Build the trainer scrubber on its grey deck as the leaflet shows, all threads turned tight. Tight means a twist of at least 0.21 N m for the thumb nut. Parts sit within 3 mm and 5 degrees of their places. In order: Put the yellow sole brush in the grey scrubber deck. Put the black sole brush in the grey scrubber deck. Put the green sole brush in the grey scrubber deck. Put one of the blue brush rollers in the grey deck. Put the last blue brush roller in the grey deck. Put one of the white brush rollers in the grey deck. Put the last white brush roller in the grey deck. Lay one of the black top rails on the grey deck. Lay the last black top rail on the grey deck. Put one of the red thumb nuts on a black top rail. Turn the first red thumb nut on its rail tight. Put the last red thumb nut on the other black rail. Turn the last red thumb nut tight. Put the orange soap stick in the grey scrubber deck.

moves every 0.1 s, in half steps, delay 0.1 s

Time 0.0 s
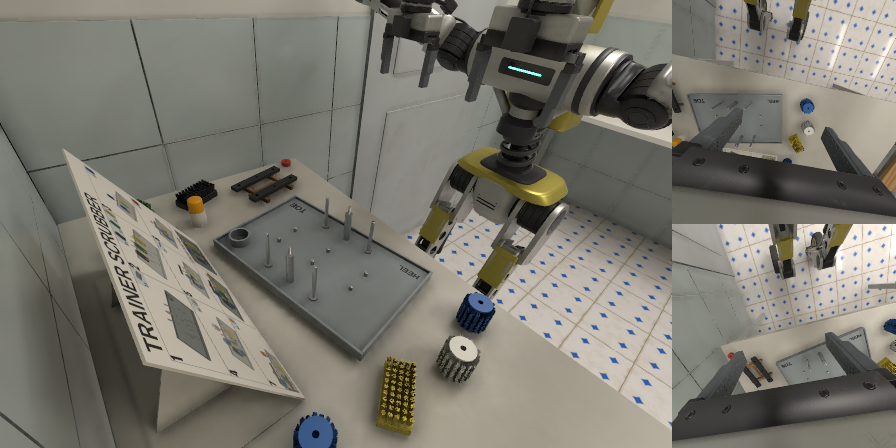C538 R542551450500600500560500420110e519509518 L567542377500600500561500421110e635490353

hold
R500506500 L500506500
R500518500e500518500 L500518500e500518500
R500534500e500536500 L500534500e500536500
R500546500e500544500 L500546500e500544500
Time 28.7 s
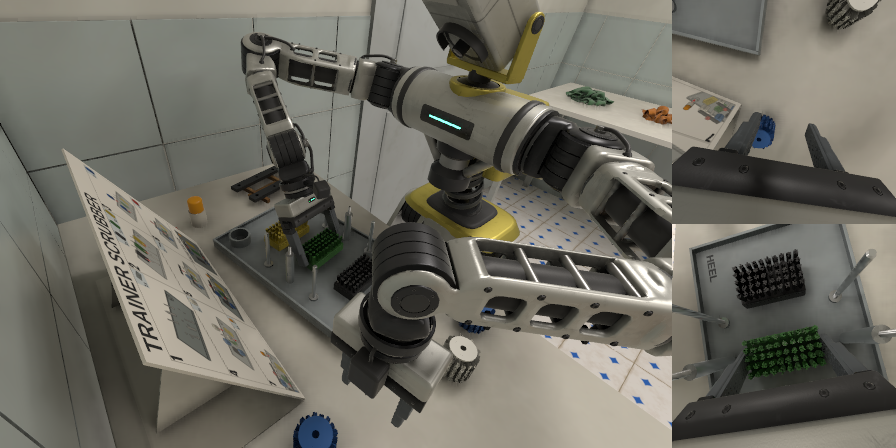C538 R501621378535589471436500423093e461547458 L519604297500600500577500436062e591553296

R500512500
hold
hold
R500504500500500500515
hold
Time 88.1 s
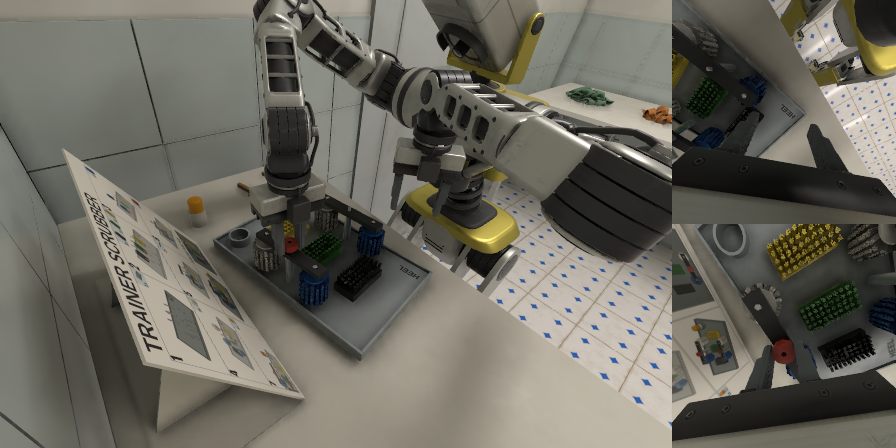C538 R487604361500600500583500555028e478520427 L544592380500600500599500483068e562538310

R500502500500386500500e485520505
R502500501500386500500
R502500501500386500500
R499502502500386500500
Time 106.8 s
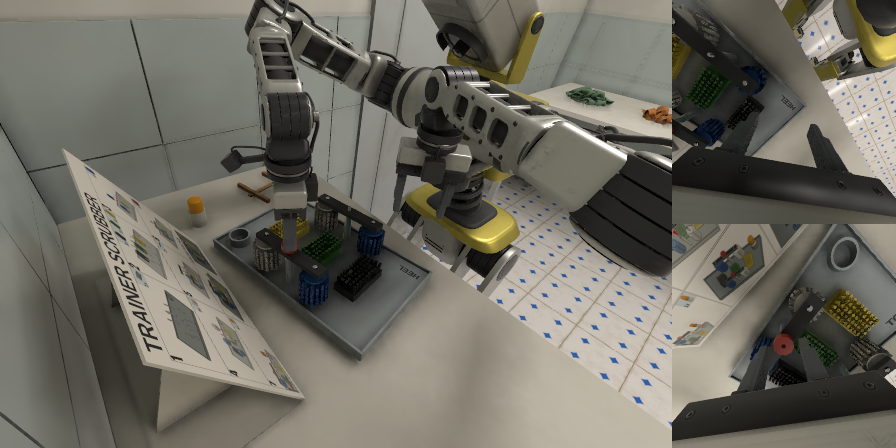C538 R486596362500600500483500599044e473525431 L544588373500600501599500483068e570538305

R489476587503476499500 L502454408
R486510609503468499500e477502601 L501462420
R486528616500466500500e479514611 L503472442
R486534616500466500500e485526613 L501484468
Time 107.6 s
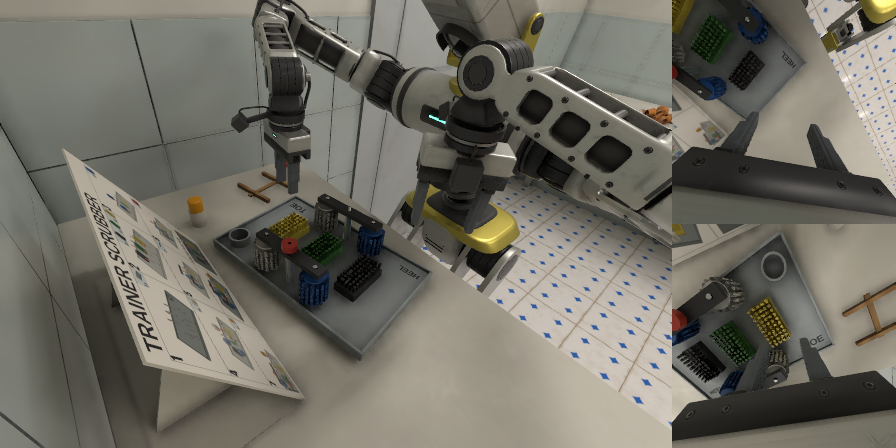C538 R481597405500600499443500582044e467530475 L545577349500600501599500483068e592541297

R486536616500466500500e541572624
R486536616502466501500e557580622
R484536615502466501500e573594614
R484536615502468501500e593604604
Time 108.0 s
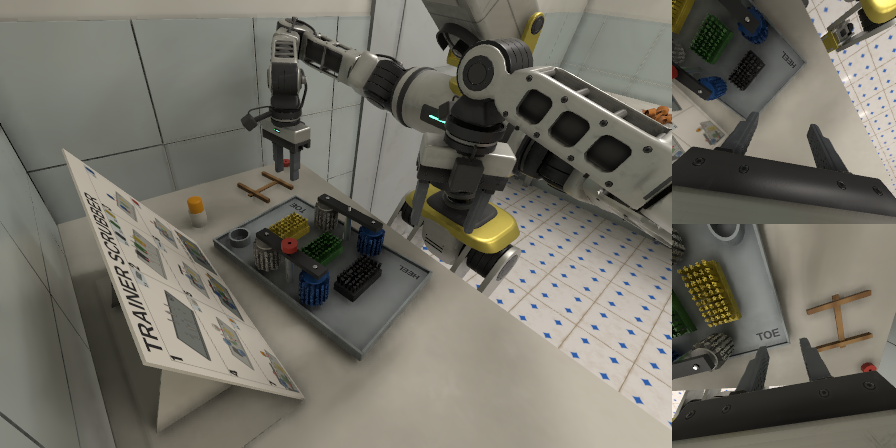C538 R477605430500600499424501565044e476546503 L545577349500600500599500483068e592541297

R484536619502468501500e610598588
R483536617502466501500
R483536617502466501500
R485534613502468501500
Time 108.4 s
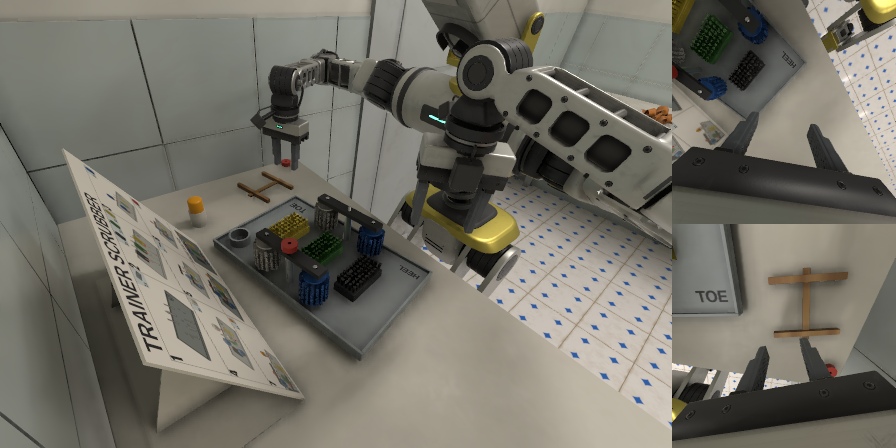C538 R474613456500600499410501543044e500567523 L545577349500600500599500483068e592541297

R485532607504472500500
R486526590504476500500
R488520569502482501500
R494514545500488500500
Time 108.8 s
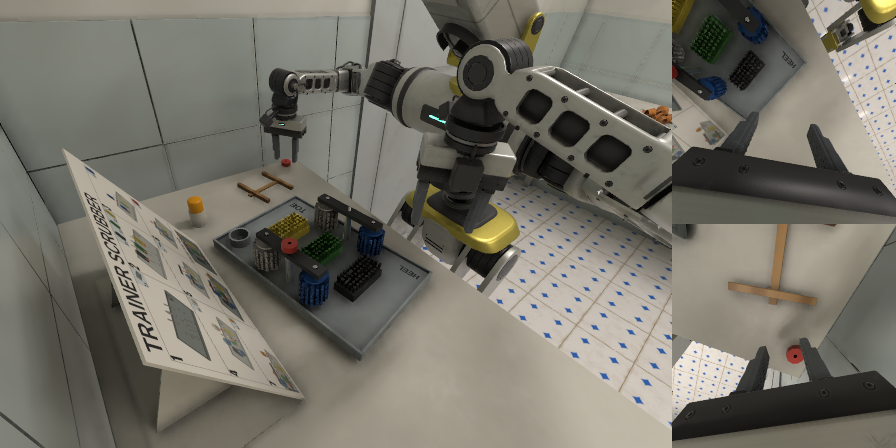C538 R471620478500600500403500523044e521574529 L545577349500600500599500483068e592541297

R498506521
hold
R498500499502500501500
hold
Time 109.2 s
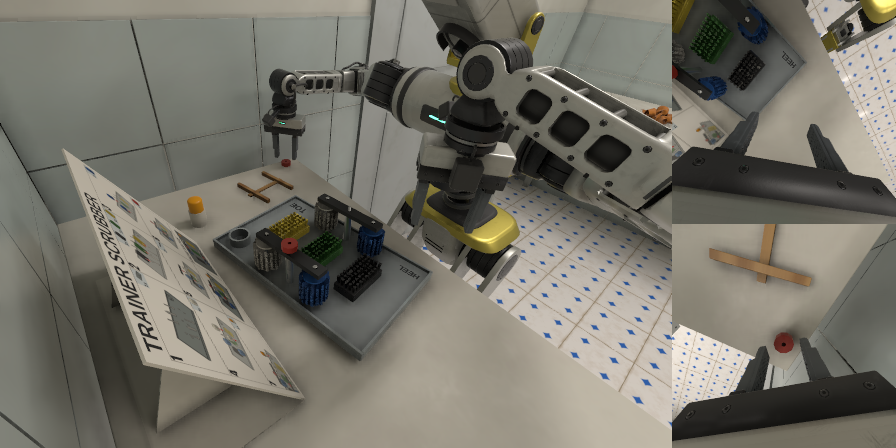C538 R470622484500600500401501517044e525574530 L545577349500600500599500483068e592541297

hold
hold
R500514500
R500526500
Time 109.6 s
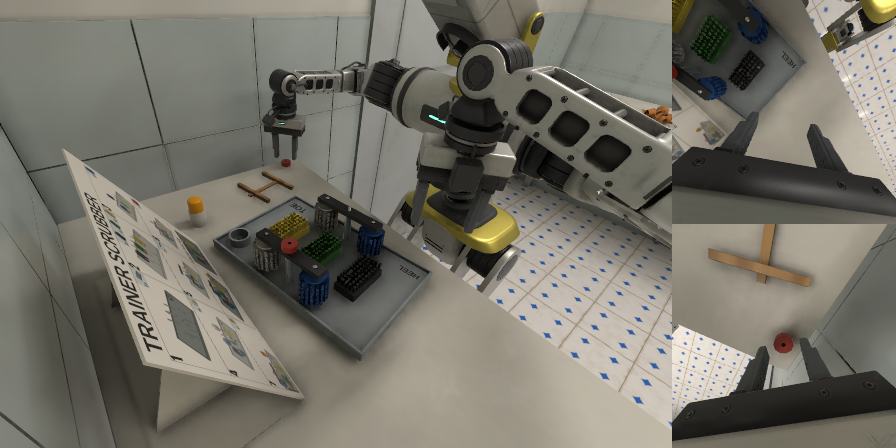C538 R470622484500600500401500517044e525574530 L545577349500600500599500483068e592541297

R502528501e506504501
R502524501e505510498
R502514501e504504500
R500504500499500502460
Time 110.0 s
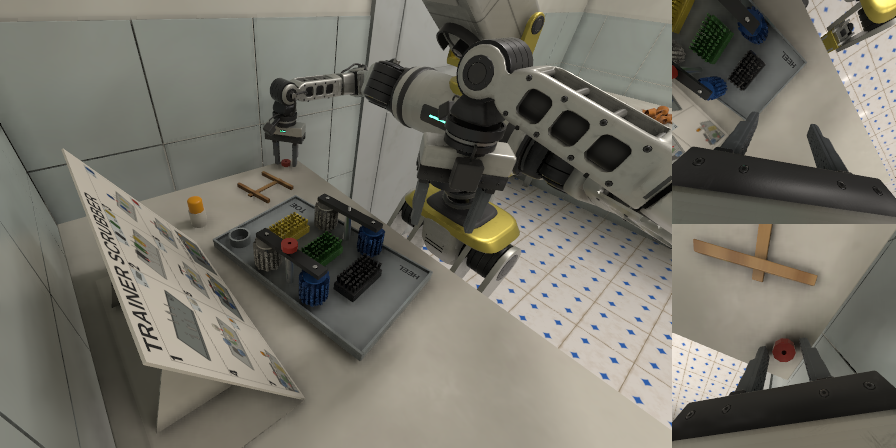C538 R470628484500600500401500517044e526575530 L545577349500600500599500483068e592541297

R500500500500500500460
R500500500500500500462
hold
R501496498
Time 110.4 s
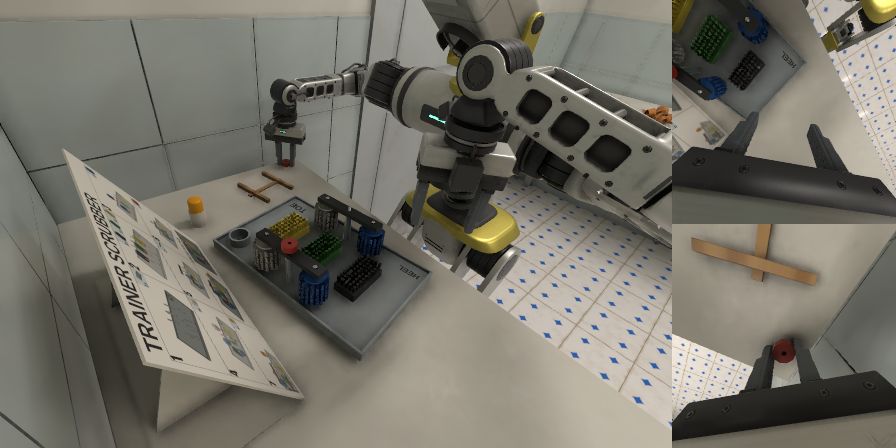C538 R470628484500600500401500517029e526574530 L545577349500600500599500483068e592541297

R500474496500498500500
R499452487500492500500
R500446450500470500500e452490495
R498450412500448500500e415482486
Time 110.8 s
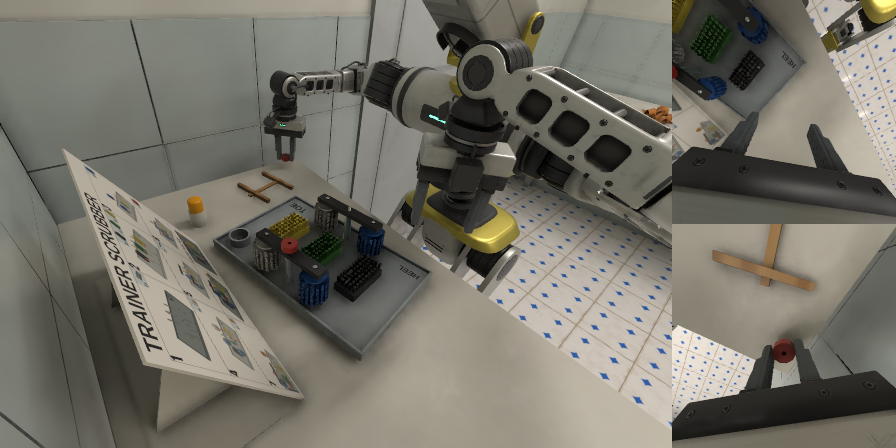C538 R470621481500600500401500512029e525573530 L545577349500600500599500483068e592541297

R498460393501434498500e390464477
R500470383499428497500e377452461
R506472379498426499500
R510470380498424499500
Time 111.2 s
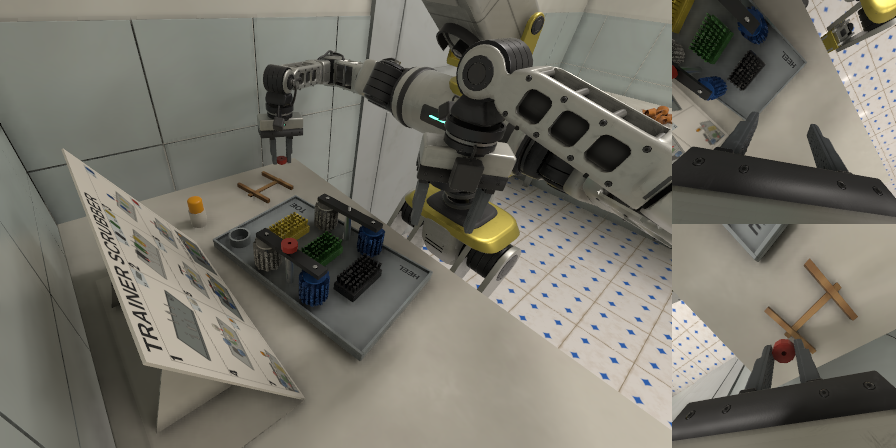C538 R470613457500600501408500461029e502566524 L545577349500600500599500483068e592541297

R520472382498422499500
R532470383498420499500
R549470390498418499500
R562470396498418499500e435434392
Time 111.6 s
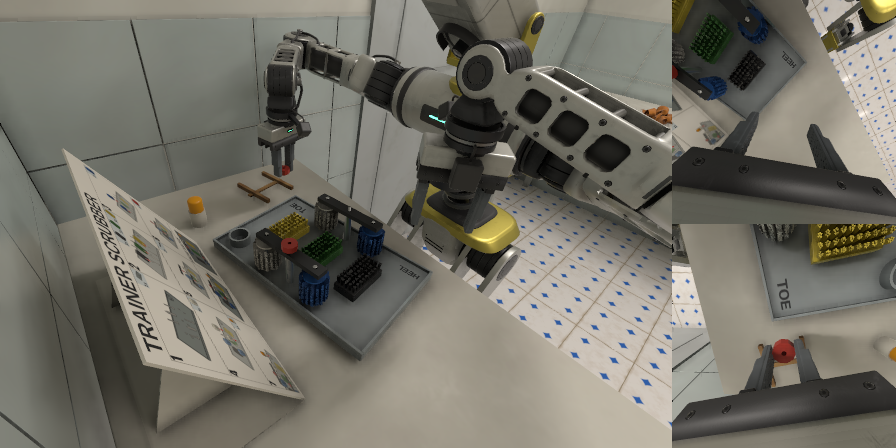C538 R476606431500600501447501415029e478551506 L545577349500600500599500483068e592541297

R573470405498420499500e450436388
R582470413498422499500e463444382
R591472419498424499500e474452376
R596472423498426499500e487456373
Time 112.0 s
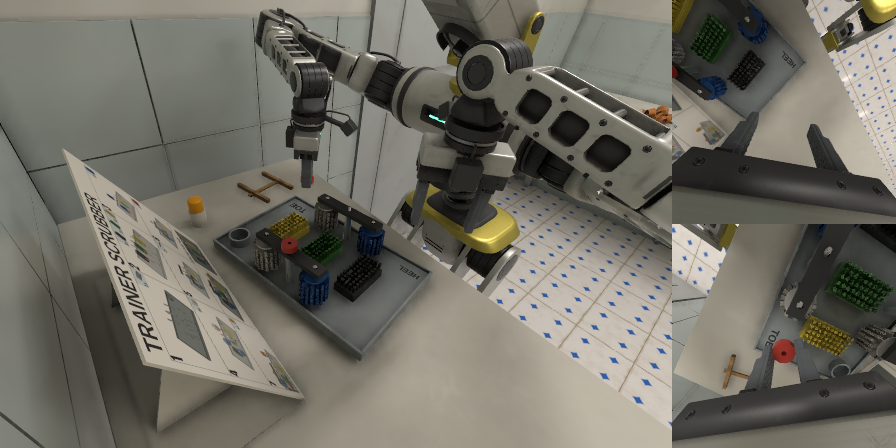C538 R493599411499600501505501400029e466537480 L545577349500600500599500483068e592541297

R593478429499430497500e501460374
R586486435499436497500e509474382
R558506455499456497500e507496416
R530526476499478497500
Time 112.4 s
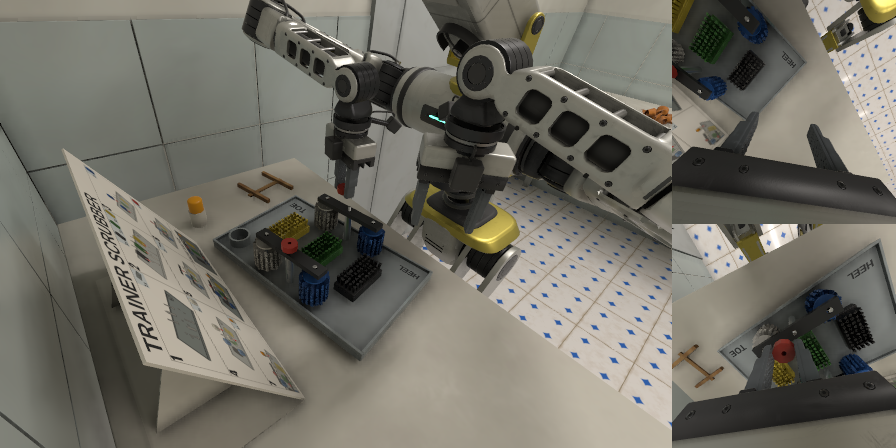C538 R513596397499600501553501415029e466529452 L545577349500600500599500483068e592541297

R508522491498492499500
hold
hold
hold
R500500500
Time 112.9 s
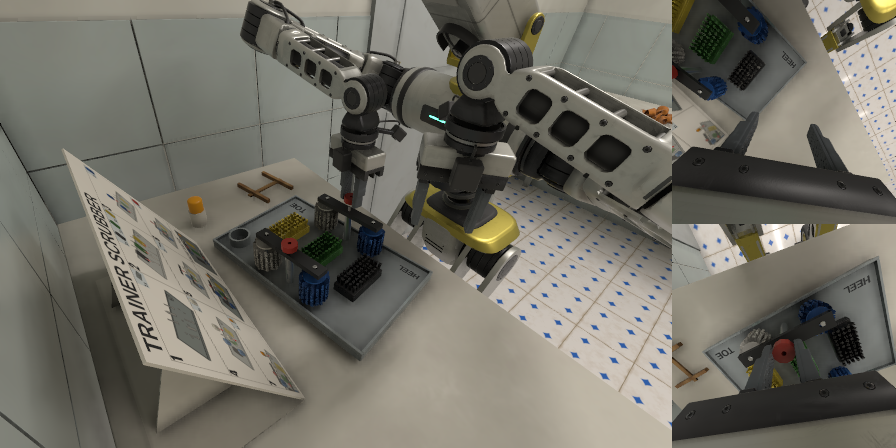C538 R515599395500600500558500418029e466530446 L545577349500600500599500483068e592541298

R500502500
R499506497
R499508497
R500510500
R500512500
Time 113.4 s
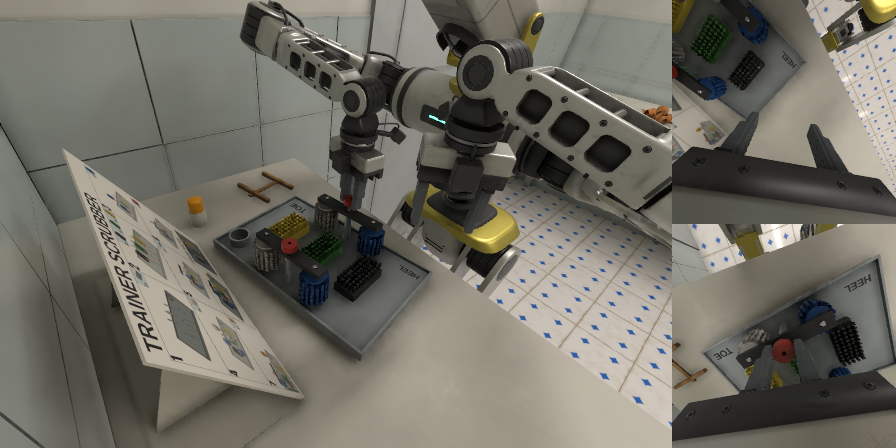C538 R515601395500600500557500418029e466531445 L545577349500600500599500483068e592541298

R500514500
R500512500
hold
hold
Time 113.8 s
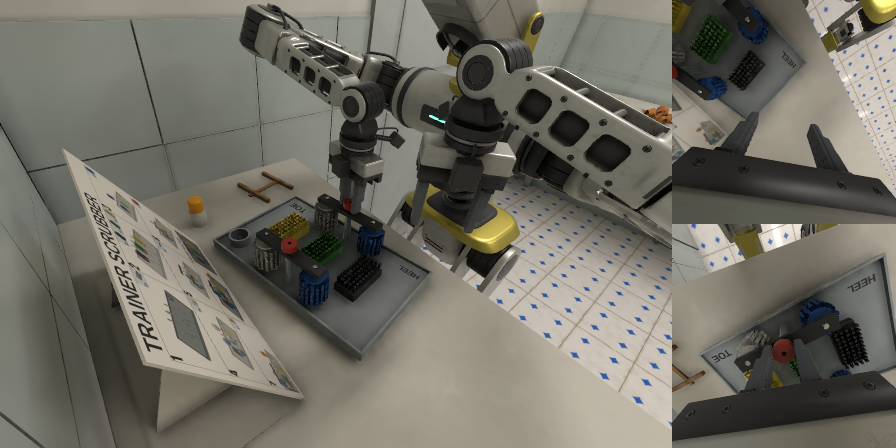C538 R515603395500600500557500418029e466532445 L545577349500600500599500483068e592541298

R501504498500546500500
R501504498500594500500e504484500
R501504498498610499500
R501504498500612500500e509476499
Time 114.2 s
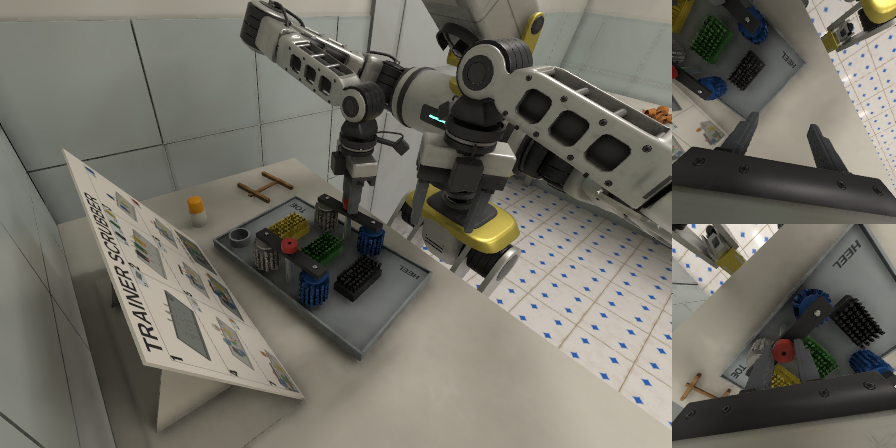C538 R515603395500600500516500401029e466530445 L545577349500600500599500483068e592541297

R501504498500612500500
R501504498500612500500
R501504498500612500500
R501504498500612500500e512476498
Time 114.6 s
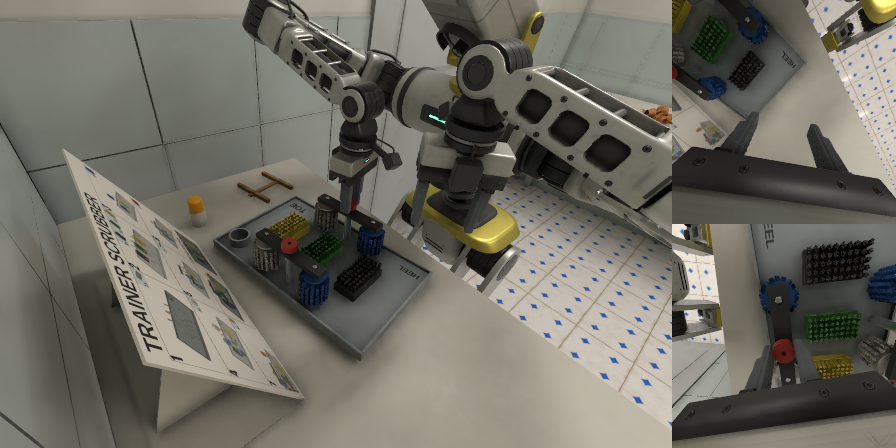C538 R515603395500600500437500422029e468526445 L545577349500600500599500483068e592541297

R501504498500612500500
R501504498500614500500
R501504498500614500500e517472496
R501504498500612500500
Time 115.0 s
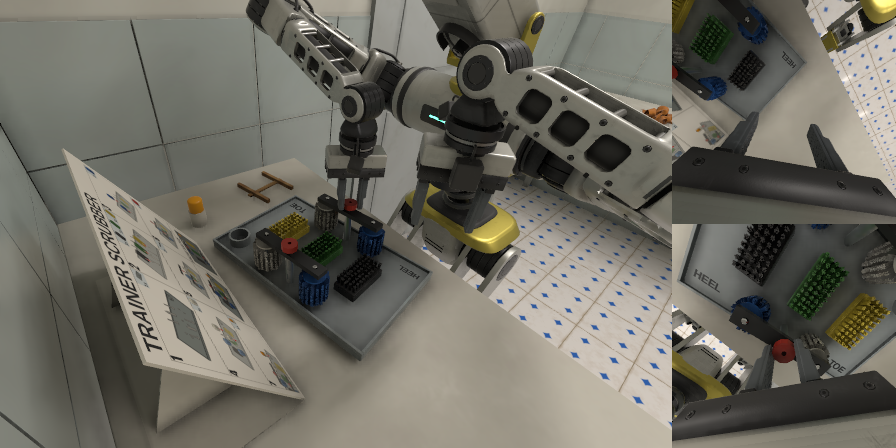C538 R515603395500600500400500496028e470521445 L545577349500600500599500483068e592541297

R501504498500612500500
R499504497500612500500
R499504497500612500500e525468493
R499504497500612500500
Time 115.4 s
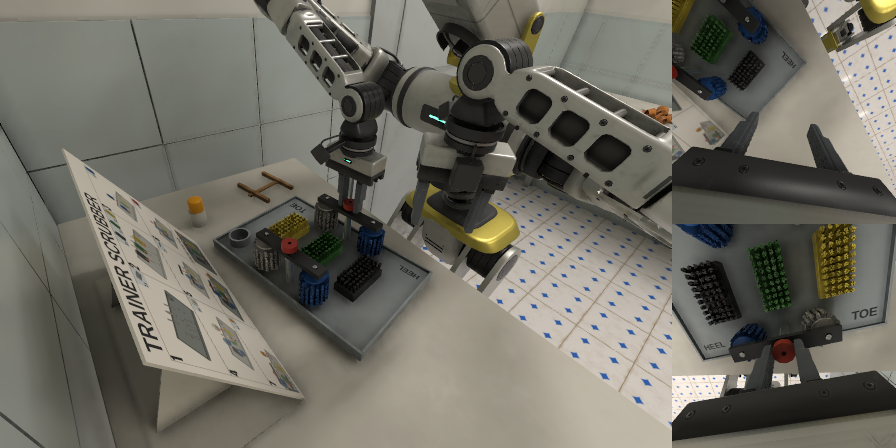C538 R515603395500600500430500572028e474515445 L545577349500600500599500483068e592541297

R499504497500612500500
R499504497500614500500
R498504499500614500500
R498504499500604500500e537466490
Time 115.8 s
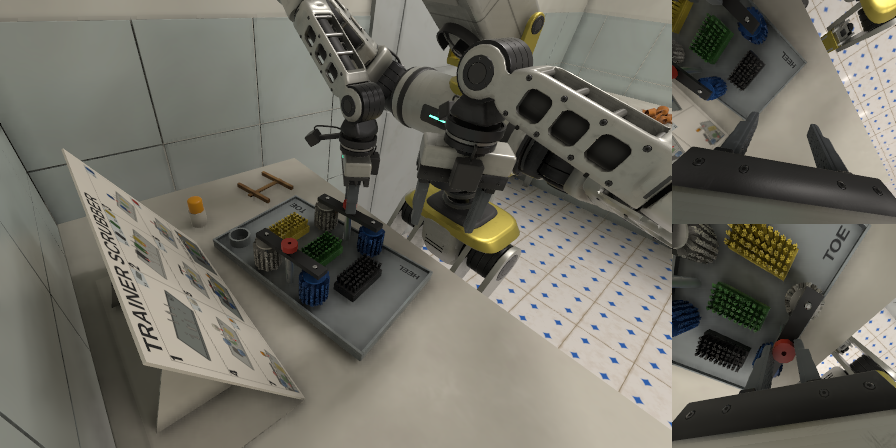C538 R515603395500600500508500600028e480508444 L545577349500600500599500483068e592541297

R498504499502566501500
hold
hold
hold
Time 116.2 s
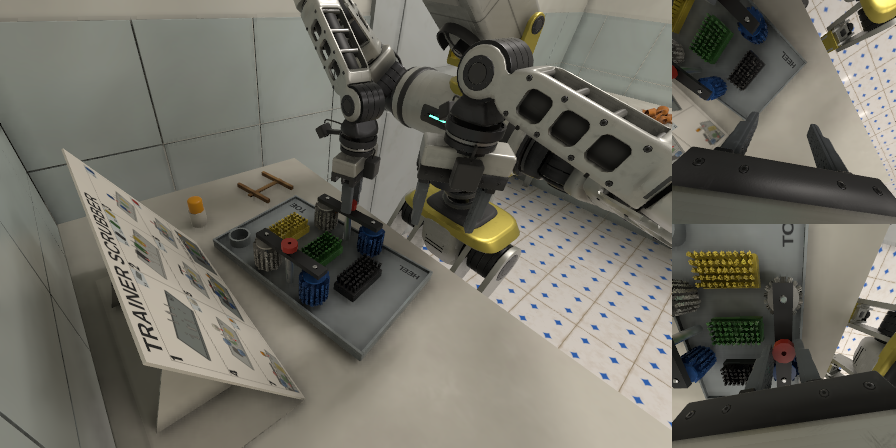C538 R515603395500600500546500589028e485503443 L545577349500600500599500483068e592541297

R500504500500454500510
R500504500500406500509
R498502499500388500500
R499500497500388500500
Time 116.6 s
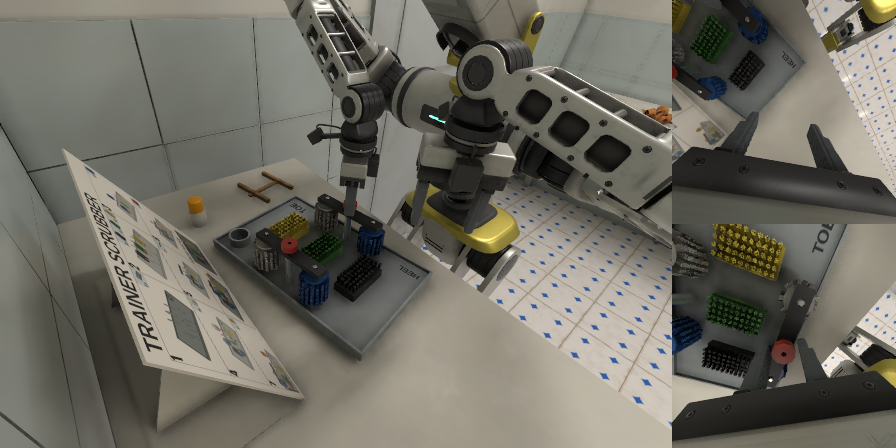C538 R515603395500600500501500600037e482506443 L545577349500600500599500483068e592541297

R501500498500388500500
R500500500500388500500 L500500500
R499500502500388500500e481526503
R500500500500388500500
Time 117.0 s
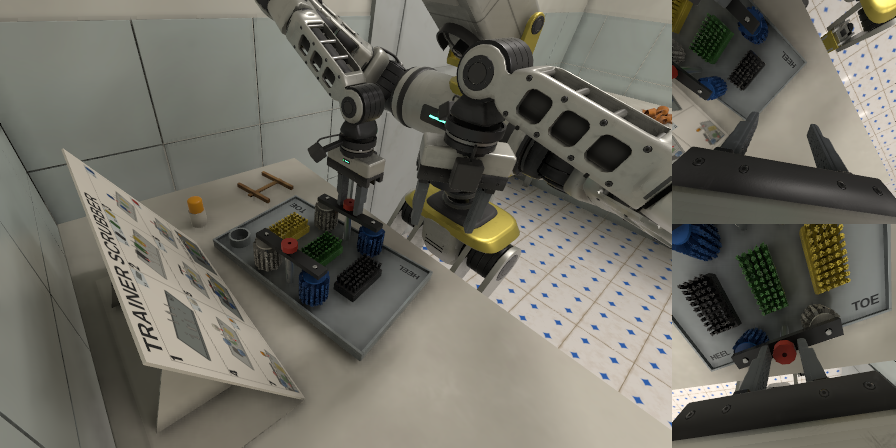C538 R515603395500600500425500567037e475515444 L545577349500600500599500483068e592541297

R500500500500388500500
R500500500500388500500
R502500501500388500500e488522502
R500500500500388500500
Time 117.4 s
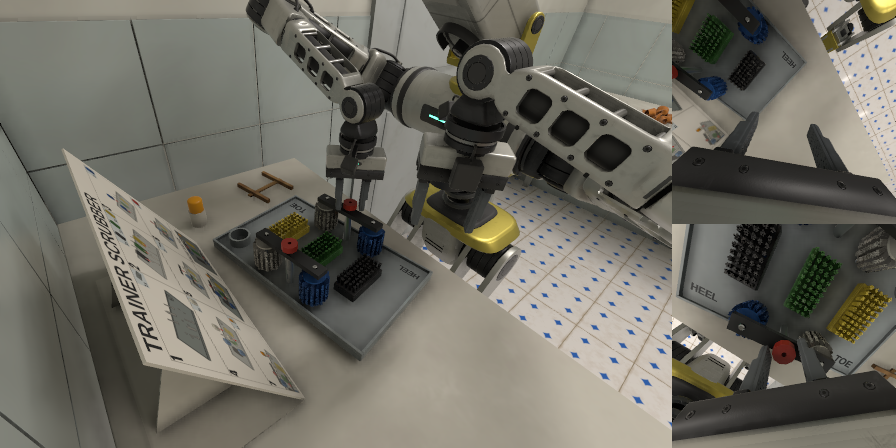C538 R515603395500600500401500487037e471521445 L545577349500600500599500483068e592541297

R500500500500388500500
R500500500500388500500e489520500
R500500500500388500500
R500500500500388500500
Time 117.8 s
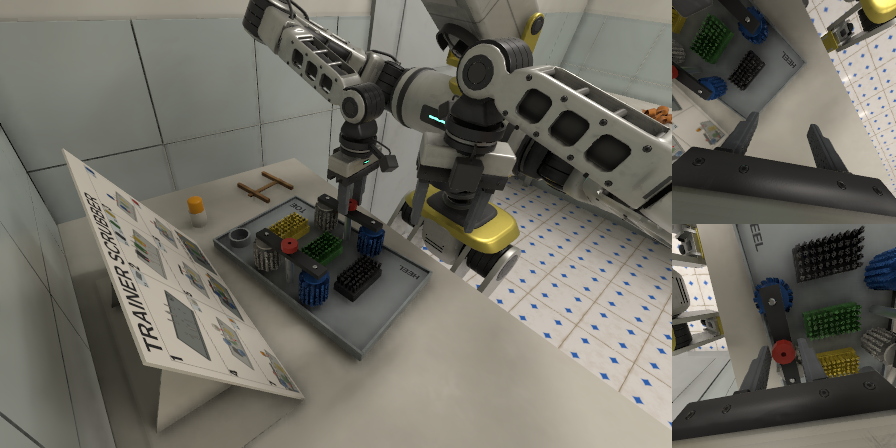C538 R515603395500600500445500416037e468526445 L545576349500600500599500483068e592541298

R500502500500388500500e491520501
R500500500500388500500
R500500500500388500500
R500500500500388500500e494516499
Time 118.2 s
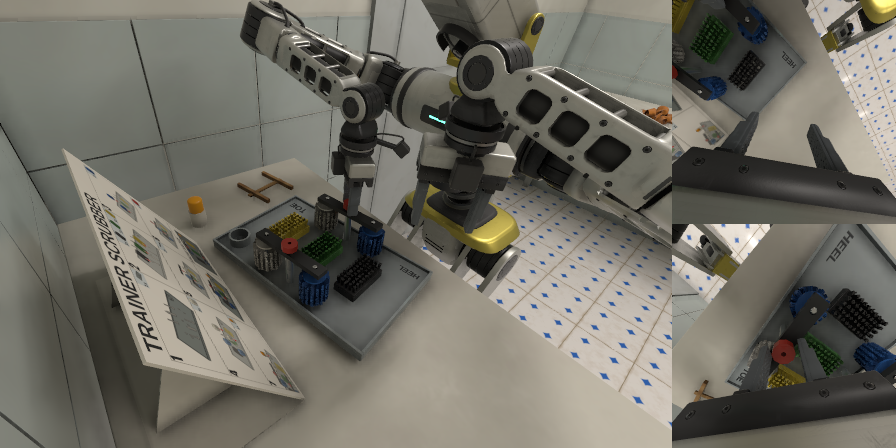C538 R515603395500600500527500404037e466530445 L545577349500600500599500483068e592541298

R500500500500388500500
R500500500500388500500
R500500500500388500500e496516498
R500500500500388500500
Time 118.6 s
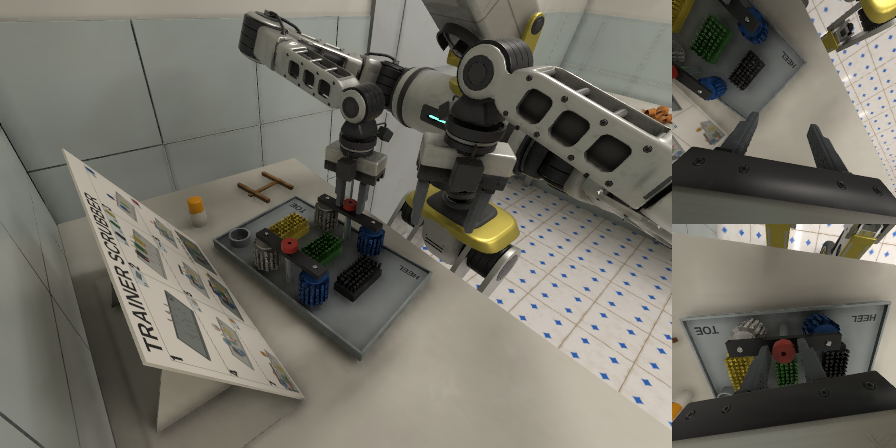C538 R515603395500600500590500457037e465535445 L545577349500600500599500483068e592541297

R500500500500388500500
R500500500500396500500e496514498
R498500499500436500500
R500500500500478500500
